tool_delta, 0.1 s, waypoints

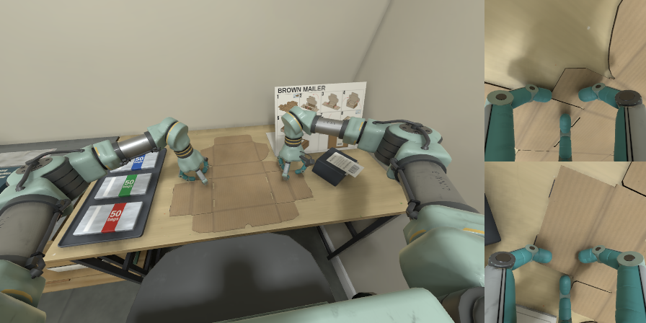R 200 526 439, 9 98 -16, -100 9 -1, 45, tips 0 -30 133, 26 15 133, -27 15 133. L -169 526 416, 18 98 3, 37 -9 92, 44, tips 0 30 133, 26 -16 133, -26 -15 132. Base. Camera 532, 0 72 70, 100 0 0

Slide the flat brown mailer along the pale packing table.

R495499490500500500501t500500500i500500500m500501500 L502503495500500499501t500500500i501499501m500500500 B500500500
